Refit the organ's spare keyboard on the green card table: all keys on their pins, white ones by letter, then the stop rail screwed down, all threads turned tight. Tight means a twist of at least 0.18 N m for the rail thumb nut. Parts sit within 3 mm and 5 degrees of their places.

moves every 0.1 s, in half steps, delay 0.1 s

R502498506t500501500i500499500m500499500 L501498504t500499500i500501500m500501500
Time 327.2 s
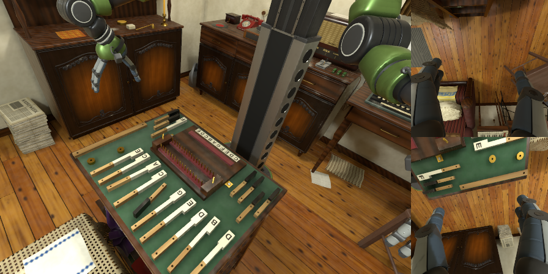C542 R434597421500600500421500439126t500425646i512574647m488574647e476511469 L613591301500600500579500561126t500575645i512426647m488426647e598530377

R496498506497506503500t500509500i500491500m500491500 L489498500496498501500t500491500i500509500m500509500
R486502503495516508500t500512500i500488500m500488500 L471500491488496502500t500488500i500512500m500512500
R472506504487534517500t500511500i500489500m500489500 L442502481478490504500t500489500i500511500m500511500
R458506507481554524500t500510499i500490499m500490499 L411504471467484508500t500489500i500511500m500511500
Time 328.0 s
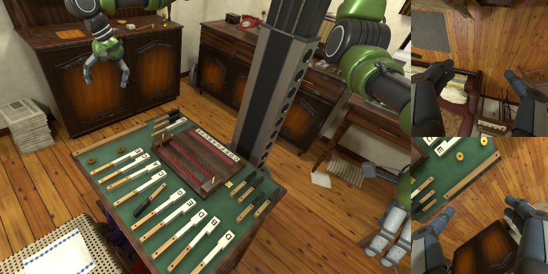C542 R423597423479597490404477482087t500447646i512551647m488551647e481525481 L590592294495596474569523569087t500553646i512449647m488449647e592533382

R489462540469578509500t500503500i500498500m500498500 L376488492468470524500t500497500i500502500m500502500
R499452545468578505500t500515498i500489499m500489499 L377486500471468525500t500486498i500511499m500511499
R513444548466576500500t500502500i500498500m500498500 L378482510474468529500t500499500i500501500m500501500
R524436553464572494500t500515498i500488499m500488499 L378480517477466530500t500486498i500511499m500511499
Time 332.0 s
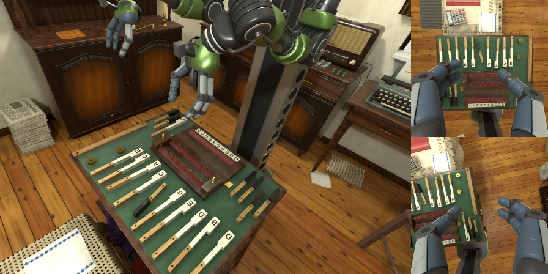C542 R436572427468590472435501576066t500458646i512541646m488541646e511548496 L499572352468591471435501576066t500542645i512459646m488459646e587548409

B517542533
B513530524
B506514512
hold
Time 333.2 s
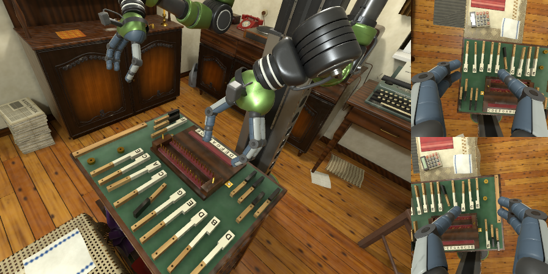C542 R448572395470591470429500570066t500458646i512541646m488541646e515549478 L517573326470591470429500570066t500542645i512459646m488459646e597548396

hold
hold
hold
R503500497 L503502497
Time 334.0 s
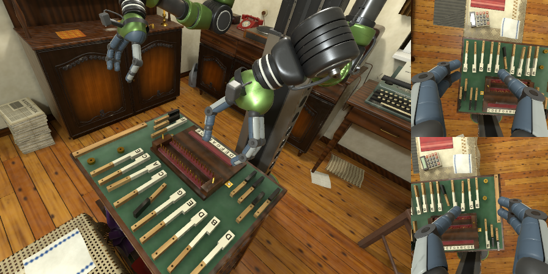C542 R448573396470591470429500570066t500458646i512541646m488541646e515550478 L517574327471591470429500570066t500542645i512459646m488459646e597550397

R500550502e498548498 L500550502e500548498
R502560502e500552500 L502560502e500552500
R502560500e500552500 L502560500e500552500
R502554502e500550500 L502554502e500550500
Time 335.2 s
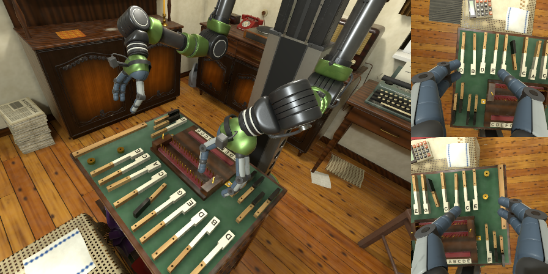C542 R448602397470591470429500570066t500458646i512541646m488541646e516578478 L517602328471591470429500570066t500542645i512459646m488459646e597578397

R500550502e498550498 L500552502e498550498
R500550502e498550498 L500550502e498550498
R500550502e498550498 L502550502e500550498
R502548502e498550498 L502548502e500550498
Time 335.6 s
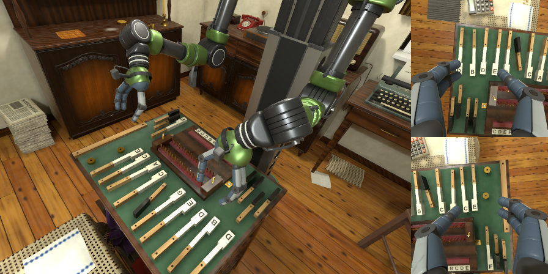C542 R448610397470591470429500570066t500458646i512541646m488541646e516584478 L517610328471591470429500570066t500542645i512459646m488459646e597584397

R502548502e498550498 L502548502e500550498
R502546502e498550498 L502546502e498550498
R500548502e498550498 L500548502e498550498
R500550502e498550498 L500550502e498550498
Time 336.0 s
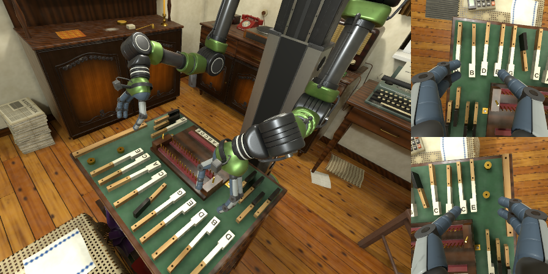C542 R448618397470591470429500570066t500458646i512541646m488541646e516593478 L517619328471591470429500570066t500542645i512459646m488459646e598593397

R500550502e498550498 L500548502e498550498
R502548500e498550498 L502548502e498550498
R502544500e497550497 L502544502e497550497
R502536502e495550495 L502536500e497550495
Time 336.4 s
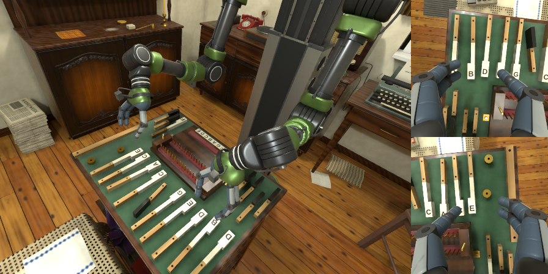C542 R448627397470591470429500570066t500458646i512541646m488541646e515602478 L517628328471591470429500570066t500542645i512459646m488459646e597602397

R500526502e495536497 L500524500e497536495
Re497520497 L500512500e497520497
L500504502
hold
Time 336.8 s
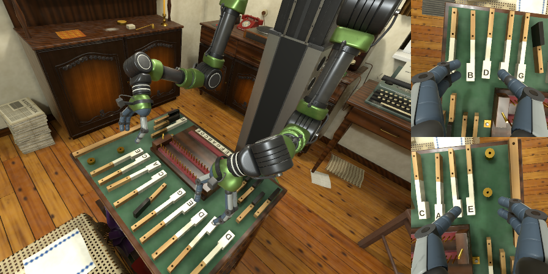C542 R448633397470591470429500570066t500458646i512541646m488541646e515609478 L517633328471591470429500570066t500542645i512459646m488459646e597609397

R502500502
hold
hold
R505500487503500495500t500507500i500493500m500493500 L499500494505500497500t500493500i500507500m500507500
R510500469508502490500t500512500i500488500m500488500 L493500485510498492500t500488500i500512500m500512500
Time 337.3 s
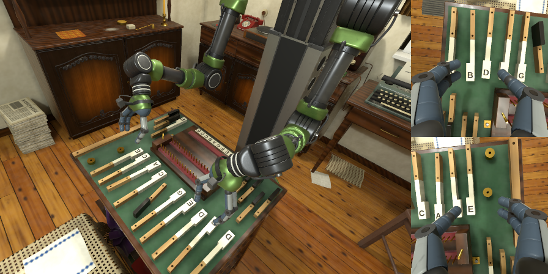C542 R448633397470591470429500570066t500458646i512541646m488541646e515609478 L517633328471591470429500570066t500542645i512459646m488459646e597609397

R517498439517504482500t500512500i500488500m500488500 L485498470517496484500t500488500i500512500m500512500
R523498417522506477500t500512500i500488500m500488500 L480498457524494478500t500488500i500512500m500512500
R527496400527506472500t500512500i500488500m500488500 L477498450529494475500t500488500i500512500m500512500
R529498398529506471500t500504499i500498500m500498500 L477498450531494473500t500497500i500502500m500502500
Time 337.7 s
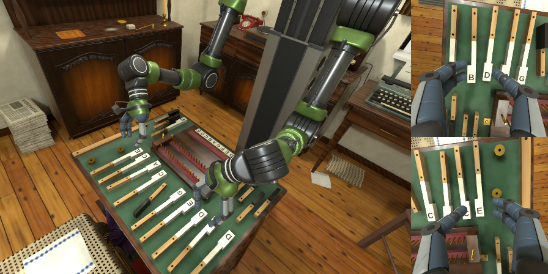C542 R451633386480596480431501572038t500472646i512527647m488527647e507604466 L514633323480596480427500568038t500528645i512473647m488473647e588604385

R527500400527506472500t500514495i500490497m500490497 L477500452529494473500t500488496i500510497m500510497
R528506410525506474500t500503500i500498500m500498500 L480504457525494476500t500496500i500505500m500505500
R521526434518506480500t500512497i500490498m500490498 L485524470519496482500t500489497i500509498m500509498
R514544460510504488500t500498502i500500501m500500501 L492542483512498489500t500501502i500499502m500499502
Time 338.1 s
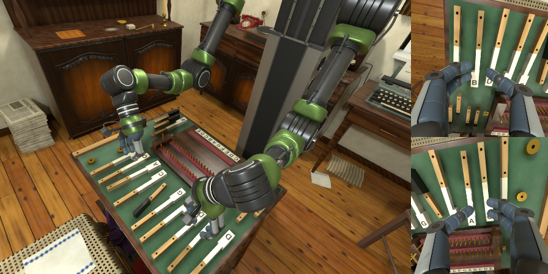C542 R456634369496600497433500575021t500482644i512520646m488520646e499593449 L510634314496600497425499566020t500518644i512481646m488481646e578593371

R507548484503502495500t500505499i500496499m500496499 L497548495t500495499i500504499m500504499
R503538497t500495502i500502501m500502501 L500536500t500487495i500511497m500511497
R502520502i500501501m500501501 L500520502t500503501i500499500m500499500
Li500496502m500496502
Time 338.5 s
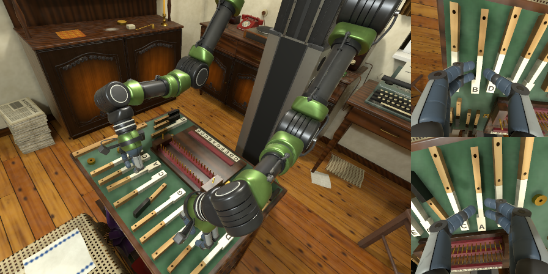C542 R457641365500600500434500575015t500485644i512517645m488517645e498592447 L510641313500600501424499565010t500512643i512486645m488486645e576592369

hold
R500500502
hold
hold
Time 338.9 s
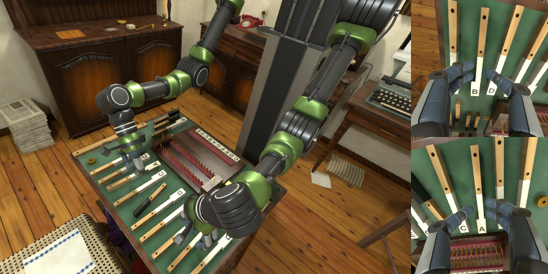C542 R457642365500600500434500575021t500480645i512518646m488518646e498592447 L510642313499600500424499565020t500519645i512482647m488482647e577592370

hold
hold
L500496500
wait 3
L500504502
L500512502500500498500
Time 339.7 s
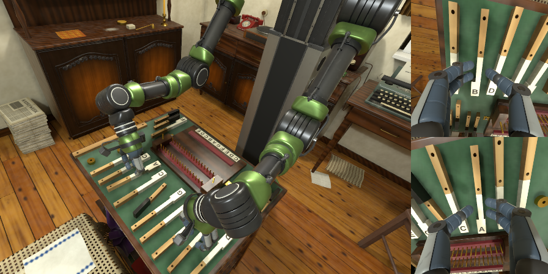C542 R457642365500600500434500575021t500480645i512518646m488518646e498592447 L509642313500600500424499565020t500519645i512482647m488482647e576592369

L500522502
L500526502
L500524502
L500520502
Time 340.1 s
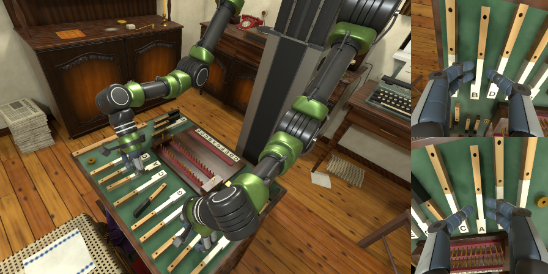C542 R457642365500600500434500575021t500480645i512518646m488518646e498592447 L509645313500600500424500565020t500519645i512482647m488482647e576591369

L500514502
L500510502
hold
hold
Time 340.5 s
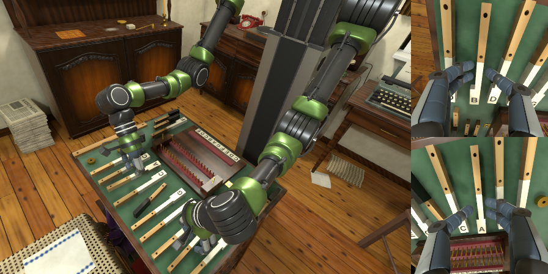C542 R457642365500600500434500575021t500480645i512518646m488518646e498592447 L509649313500600500424500565020t500519645i512482647m488482647e576591369

hold
L502500502t500496500i500505500m500505500
hold
L502502502t500496500i500506500m500506500
L500500502t500496501i500506500m500506500
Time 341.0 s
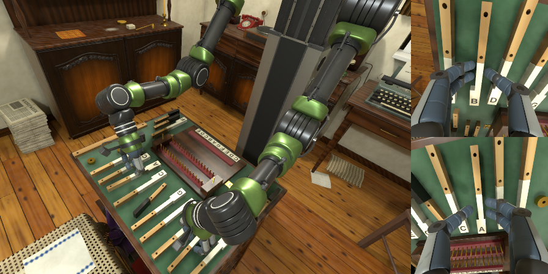C542 R457642365500600500434500575021t500480645i512518646m488518646e498592447 L509649312500600500424500565015t500517645i512485647m488485647e576591369

L500500502t500496500i500506500m500506500
Lt500499500i500501500m500501500
L500498502t500488495i500509496m500509496
L500496502t500478488i500518491m500518491
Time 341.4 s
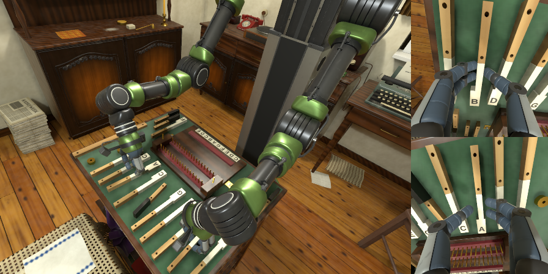C542 R457642365500600500434500575021t500480645i512518646m488518646e498592447 L509650312500600500424500565008t500514646i512489647m488489647e576591369

L500482508t500470482i500524487m500524487
L499466516
L497440542498500500500i500525487m500525487
L494420567498500498500t500473484
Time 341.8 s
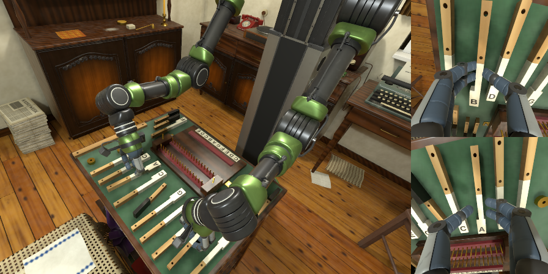C542 R457642365500600500434500575021t500480645i512518646m488518646e498592447 L509646314500600500424500565005t500512644i512489647m488489647e576592370

L491410592498502498500
L491414602497502497500
L491438608
L491464608499504496500
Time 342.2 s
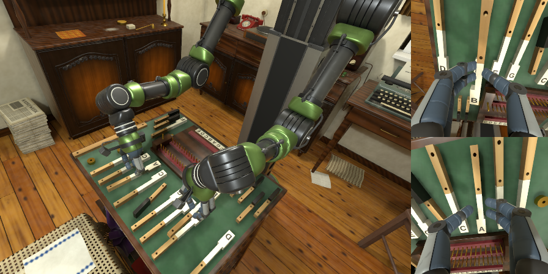C542 R457642365500600500434500575021t500480645i512518646m488518646e498592447 L508631329501600498425502566005t500512644i512489647m488489647e578597378

L491486608
L490494606500504498500
L491498608500502498500
L489500609498502498500
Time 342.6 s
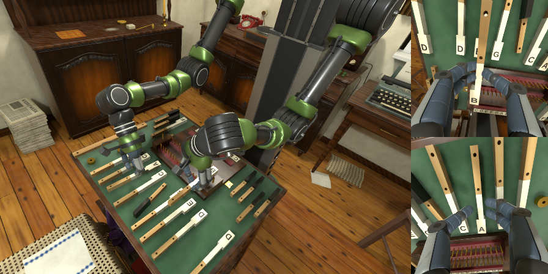C542 R457642365500600500434500575021t500480645i512518646m488518646e498592447 L506629348503600497426504567005t500512644i512489647m488489647e580602388

L489500609497502497500
L488500607
L490500606500504498500
L490498606500504498500
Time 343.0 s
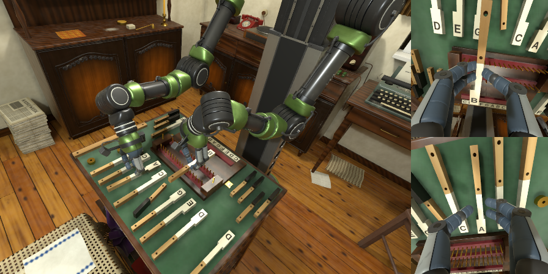C542 R457642365500600500434500575021t500480645i512518646m488518646e498592447 L503629369504600495427506568005t500512644i512489647m488489647e583606399

L491498608
L490498606500502498500
L492500604500502498500
L493500598498502498500t500474485m500525486
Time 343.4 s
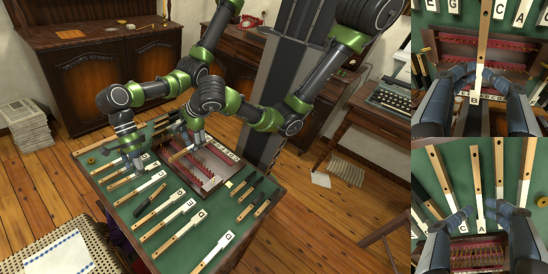C542 R457642365500600500434500575021t500480645i512518646m488518646e498592447 L502629385506600494428508569005t500512644i512489647m488489647e584607404

L495502579500502498500
L497506554500502498500
L498520527
L501534512
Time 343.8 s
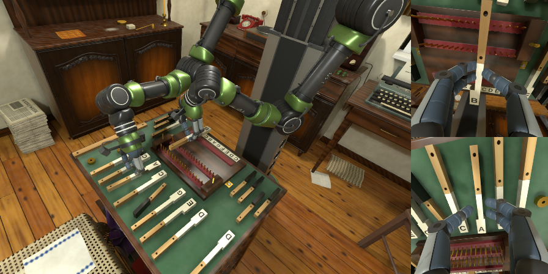C542 R457642366500600500434500575021t500480645i512518646m488518646e498592447 L501630398507600493429510570005t500512644i512489647m488489647e586608409

L501536504
L502528502
L502516502
hold
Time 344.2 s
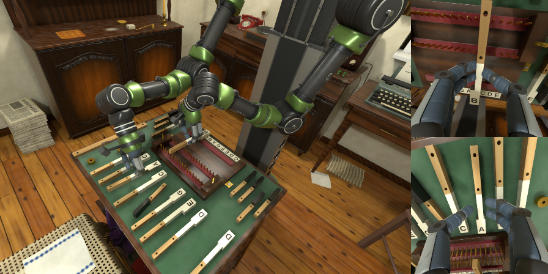C542 R457642365500600500434500575021t500480645i512518646m488518646e498592447 L501635399507600494429510570005t500512644i512489647m488489647e587609410

hold
L502498500
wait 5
L502500500t500474486i500526486m500526486
hold
hold
R502504500 L504500499504500499500
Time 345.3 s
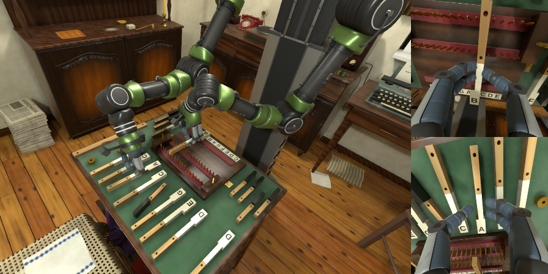C542 R457642365500600500434500575021t500480645i512518646m488518646e498592447 L501636398507600494429509570005t500512644i512489647m488489647e588609410

R502512500 L504502499505500497500
R502520500 L504506499505500497500
R500524500 L502512500
R500522502 L502516502
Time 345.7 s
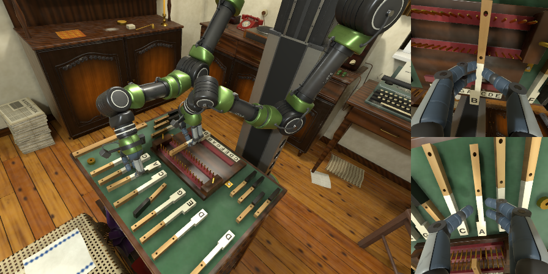C542 R457645365500600500434500575021t500480645i512518646m488518646e498592447 L501637398508600496430509570005t500512644i512489647m488489647e587609409

R500518502 L502520502
R502514502500500500500 L502520502
R502510502 L502520502
L500518502
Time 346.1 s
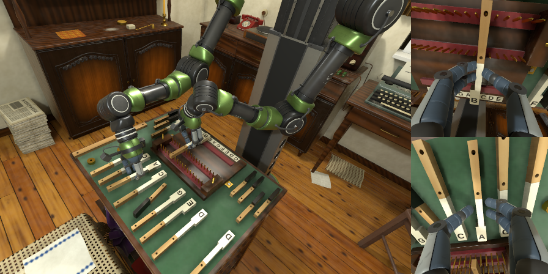C542 R457649365500600500434500575021t500480645i512518646m488518646e498592447 L501640398509600496430509571005t500512644i512489647m488489647e588609410

L502516502
hold
hold
hold
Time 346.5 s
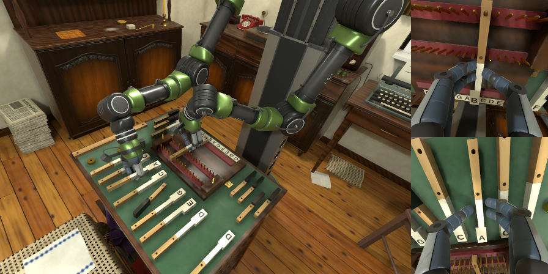C542 R457649365500600500434500575021t500480645i512518646m488518646e498592447 L501643398508600496430509571005t500512644i512489647m488489647e589609410

Rt500504500i500496500m500496500 L500500500t500481491i500520490m500520490
Lt500493497i500507497m500507497
R502500502t500505500i500495500m500495500 Lt500501500i500499500m500499500
R502502502t500505500i500495500m500495500 Lt500502500i500498500m500498500
Rt500504500i500495500m500495500 L502498502t500503500i500497500m500497500
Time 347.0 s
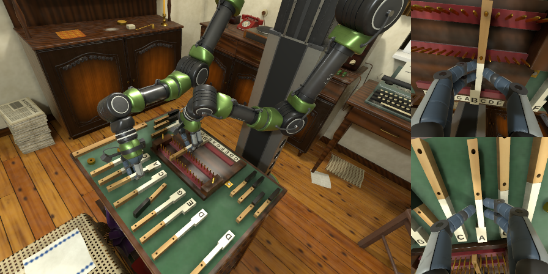C542 R457649365500600500434500575012t500485645i512514646m488514646e498592447 L501643398508600496430508571009t500514645i512488647m488488647e589609410

Rt500499500i500495500m500495500 L502492502t500503500i500496500m500496500
Rt500506497i500496498m500496498 L502478502t500505500i500494499m500494499
R502502500t500518491i500488494m500488494 L502458498t500503501i500496500m500496500
R502500500t500528484i500481490m500481490 L504432479
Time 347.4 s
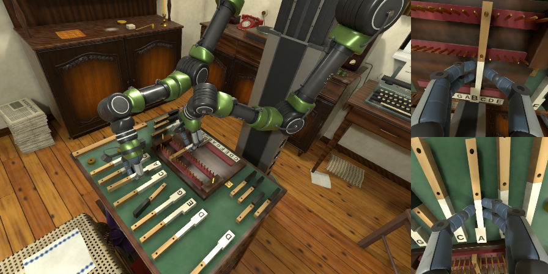C542 R457649365500600500434500575008t500486645i512511646m488511647e498592447 L501641398508600496430508570018t500518645i512483647m488483647e589609410

R500494500t500529483i500478489m500478489 L508414453500500502500i500499500m500499500
R500478502t500527484 L511422418
R505456503t500526485i500478489 L515446390500500502500
R521426512 L514472374500500502500
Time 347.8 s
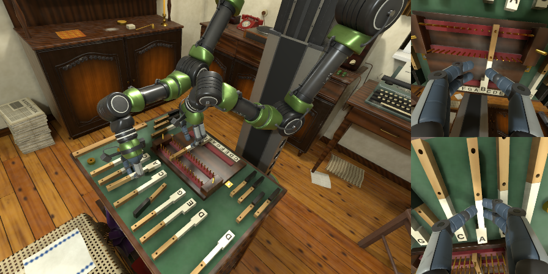C542 R457648365500600500434500575006t500489643i512511646m488511646e498592447 L502628389507600497430507571020t500519646i512482647m488482647e585608407

R542410524502498502500 L509488373501500504500t500501500
R570422540503496503500 L502496379501500504500
R593448551505496503500 L494498387501500504500
R605476561505496503500 L486498397501500504500
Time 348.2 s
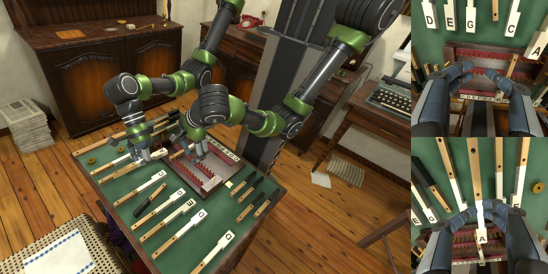C542 R464634370499600500433499574006t500489643i512511646m488511646e502595450 L503626367505600498429505571021t500520646i512482647m488481647e581605398

R610490564505496503500 L477498405501500504500
R610498564505496503500 L467498415501500504500
R612500564505496503500 L457498423501500504500
R612500564507496503500 L449498433499500504500
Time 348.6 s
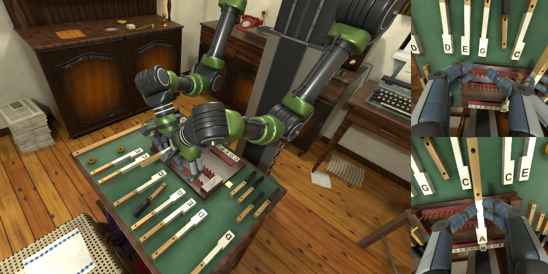C542 R483632380496600503432495573006t500489643i512511646m488511646e514604460 L498626350503600499429503571021t500520646i512481647m488481647e575600388

R610500562507494503500 L442502439499500504500
R596500557 L440520448499500504500
R580500546502496502500 L441542454501500504500
R549504528 L454564467501500504500
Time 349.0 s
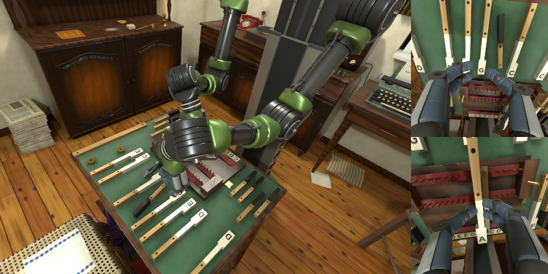C542 R501632391494600506430492571006t500489643i512511646m488511646e524609472 L488628339501600500429501571021t500520646i512481647m488481647e567592380

R523510513 L469574480
R507514505502500500500 L486564493
R502516502t500525486i500477488m500477488 L496546501
L500522502
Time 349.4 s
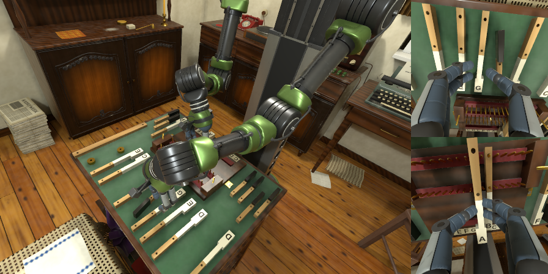C542 R506634393494600506429491570006t500489643i512511646m488511646e527611476 L483640335500600500429500571021t500520646i512481647m488481647e563588377

L503510503
hold
R500500502
hold
hold
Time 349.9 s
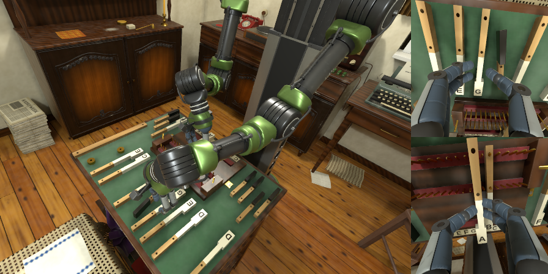C542 R506635393494600507429491570006t500489643i512511646m488511646e527611476 L483642336500600500429500571021t500520646i512481647m488481647e563588377

hold
R503504503497502503500 L500504502
R505508503495502503500 L499512504
R505512503495502503500 L499520504498500500500
R502512502 L499524504
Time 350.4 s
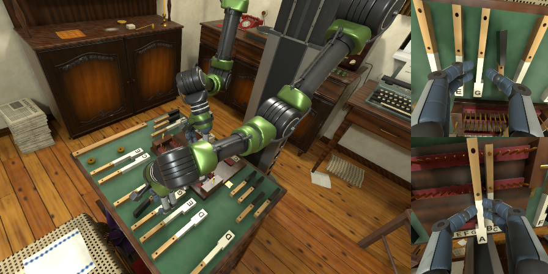C542 R506637394493600505430491571006t500489643i512511646m488511646e528611478 L482643336500600500429500571021t500520646i512481647m488481647e563588377

R502514502498502500500 L500526502
R502516502500502500500 L502522500
R500516502500500500500 L502516500
R500514502 L502510502
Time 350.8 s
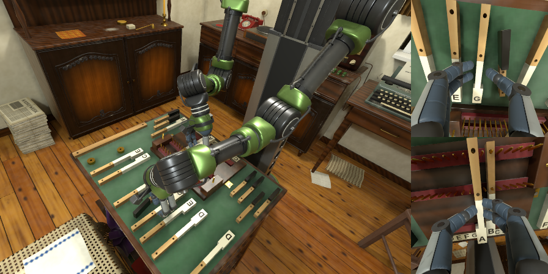C542 R506640394492600504431492572006t500489643i512511646m488511646e529611480 L482648336500600499429500571021t500520646i512481647m488481647e563588377

R500510502500498500500
hold
hold
hold
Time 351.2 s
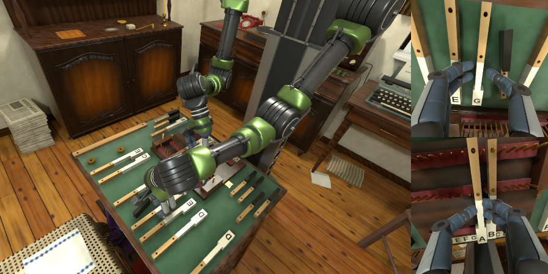C542 R506641394492600504430492571006t500489643i512511646m488511646e529611480 L482649336500600499429500571021t500520646i512481647m488481647e563588377

Rt500519491i500482491m500482491 L500500502t500495500i500504500m500504500
R500500502t500507498i500494498m500494498 Li500505500m500505500
Rt500499500i500501500m500501500 L500502502t500495500i500505500m500505500
Rt500498500i500502500m500502500 Lt500495500i500505500m500505500
R502496502t500497500i500503500m500503500 Lt500495500i500505500m500505500
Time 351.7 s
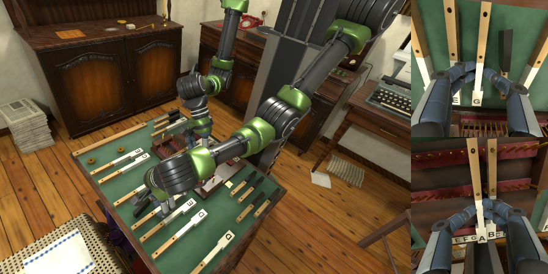C542 R506641394492600504430492571009t500487644i512513646m488513646e529611480 L482649336500600499429500571012t500515646i512486647m488486647e563588377

R500490500 Lt500499500i500505500m500505500
R489472496i500502500m500502500 Lt500493497i500505498m500505498
R471456490t500499500i500503500m500503500 L502496502t500482491i500513494m500513494
R440446478498500498500t500498500i500503500 L506484507t500471483i500520489m500520489
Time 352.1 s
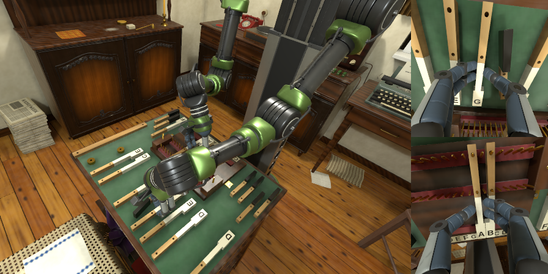C542 R505639393492600504430492571014t500484644i512515646m488515646e528611479 L482649336500600499429500571008t500514646i512488647m488488647e563588377

R409448469497500497500t500497501 L510466516t500470482i500523488m500523488
R390464463m500502500 L521438538500500498500
R381480460499500496500t500498501m500501500 L532418561498500498500t500472484i500524488m500524488
R379492459497500497500 L544414582497500497500
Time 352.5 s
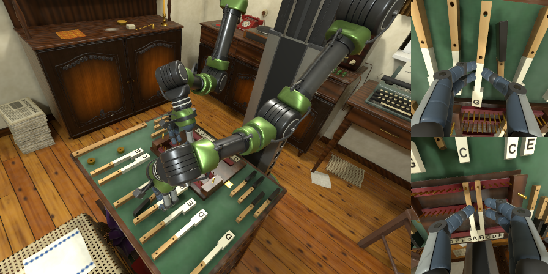C542 R490631387494600503430494571019t500482645i512518646m488518646e521608469 L484643340500600499429501571005t500511644i512488646m488488646e565591379

R379496459497500495500 L551426593497500497500
R378498457 L552450599497500497500
R380498456497500497500 L552474599497500497500
R380502456495500497500 L552492599497500495500
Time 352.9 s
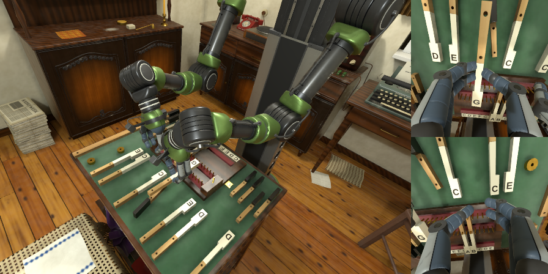C542 R468631380497600502430497571020t500481645i512518646m488518646e508602458 L493631355501600497429503571005t500511644i512489646m488488646e572599389

R387508461495500497500 L552498597
R412532470 L552500597499500494500
R442554480498500498500 L552500597499500496500
R473560489 L551500595497500497500
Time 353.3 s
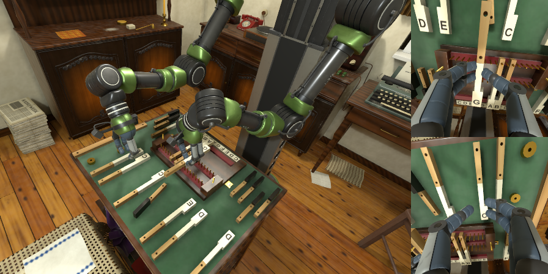C542 R449634373500600500430500571020t500481645i512518646m488518646e495592450 L501631372504600495429506571005t500511644i512489646m488488646e582606399

R491546498 L550500589497500497500
R500526500 L540500573
L529502551
L516512527
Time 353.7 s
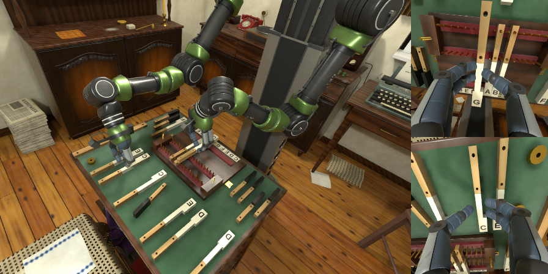C542 R447642372500600500430501571020t500481645i512518646m488518646e493590449 L510631388505600493430509570005t500511644i512489646m488488646e592610408

L506524511
L503528503
L500522502
L500512502
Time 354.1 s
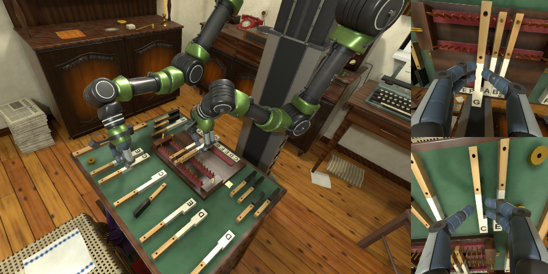C542 R447642372500600500430500571020t500481645i512518646m488518646e493590449 L511635389506600493429509570005t500511644i512489646m488488646e595610409

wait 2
L502500500
hold
Lt500473485i500524487m500524487
hold
